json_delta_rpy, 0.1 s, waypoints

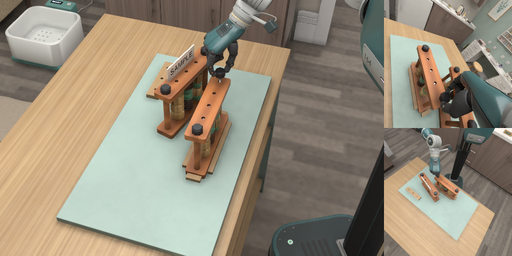R 396 -229 212, -1 0 -100, 97 22 0, 12, tips 15 28 124, 15 66 125, 6 45 63, -10 42 56, -22 41 51. Base. Camera 671 771 1064, -13 -68 -72, -98 20 0

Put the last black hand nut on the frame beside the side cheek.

{"arm": {"position": {"x": 0.0, "y": 0.1, "z": -3.5}, "rotation": {"roll": -0.1, "pitch": -0.2, "yaw": 0.2}, "grip": 0.00, "thumb": {"thumb_x": 0.4, "thumb_y": 8.7, "thumb_z": -2.0}, "index": {"index_x": 1.2, "index_y": -8.7, "index_z": -2.0}, "middle": {"middle_x": 0.0, "middle_y": 0.0, "middle_z": -0.1}, "ring": {"ring_x": -0.2, "ring_y": 0.2, "ring_z": -0.3}, "little": {"little_x": 0.4, "little_y": 0.0, "little_z": -0.1}}, "base": {"forward": -0.2, "left": -0.4, "turn_left": 0.0}}
